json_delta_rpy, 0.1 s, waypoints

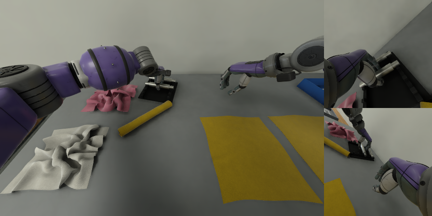R 559 -256 963, 14 10 -99, 81 57 17, 19, tips 15 30 124, 21 64 125, 4 63 125, -13 64 122. L 686 12 894, 14 -4 -99, -96 24 -14, 29, tips 15 -25 125, 21 -69 125, 4 -69 125, -13 -68 122. Base. Head 0 46. Camera 187 0 1239, 70 0 -72, 0 -100 0

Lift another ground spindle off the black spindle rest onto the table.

{"right": {"position": {"x": -0.2, "y": 1.2, "z": 0.3}, "rotation": {"roll": 0.1, "pitch": 0.1, "yaw": -0.2}, "grip": 0.20, "thumb": {"thumb_x": 0.1, "thumb_y": 0.1, "thumb_z": -0.2}, "index": {"index_x": 0.2, "index_y": 0.3, "index_z": 0.1}, "middle": {"middle_x": 0.5, "middle_y": 0.3, "middle_z": -0.4}, "ring": {"ring_x": 0.0, "ring_y": 0.1, "ring_z": 0.0}}, "left": {"position": {"x": 0.0, "y": 0.1, "z": 0.1}, "rotation": {"roll": 0.0, "pitch": 0.1, "yaw": 0.1}, "grip": 0.21, "thumb": {"thumb_x": 0.0, "thumb_y": -4.5, "thumb_z": 0.0}, "index": {"index_x": 0.0, "index_y": 5.1, "index_z": 0.0}, "middle": {"middle_x": 0.0, "middle_y": 5.1, "middle_z": 0.0}, "ring": {"ring_x": 0.0, "ring_y": 6.1, "ring_z": 0.0}}, "base": {"forward": 0.1, "left": 0.0, "turn_left": 0.0}, "head": {"pan": 0.0, "tilt": -0.1}}
